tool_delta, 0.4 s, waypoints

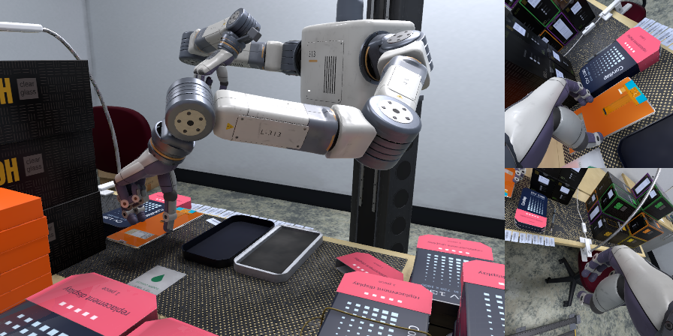R -109 112 1112, 0 100 0, -89 0 -46, 24, tips 15 27 124, 24 66 125, 6 66 125, -10 40 66, -21 39 60. L -171 265 658, 0 100 0, 86 0 -51, 56, tips 13 -12 125, 23 -82 125, 6 -85 125, -11 -43 56, -22 -42 51. Base. Camera 1026, 0 26 97, 100 1 0

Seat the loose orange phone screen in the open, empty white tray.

R500500500500500500501t500500500i500500500m500500500r500500500l500500500 L575629497501500498485t504462490i499516498m499521495r500500500l501500500 B500500500
